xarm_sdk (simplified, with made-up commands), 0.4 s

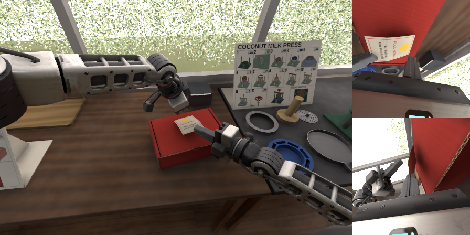R 425 -188 126, 84 51 -16, -14 -8 -99, 0. L 517 -165 151, 27 -39 -88, 96 11 25, 0. Base. Head -16 44. Camera 119 -23 510, 69 -20 -69, -28 -96 0
right.set_servo_cartesian([425.2, -188.2, 126.0, -99.1, 0.1, -58.8])
right.set_gripper_position(2)
left.set_servo_cartesian([517.5, -165.1, 151.0, 164.1, 24.0, 89.7])
left.set_gripper_position(0)
base.move(0.0, 0.0, 0.0)
head.move(-16.3, 43.9)

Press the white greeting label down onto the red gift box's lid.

right.set_servo_cartesian([425.3, -188.1, 101.0, -99.1, 0.1, -58.7])
right.set_gripper_position(0)
left.set_servo_cartesian([517.1, -166.4, 112.8, 164.1, 24.0, 89.7])
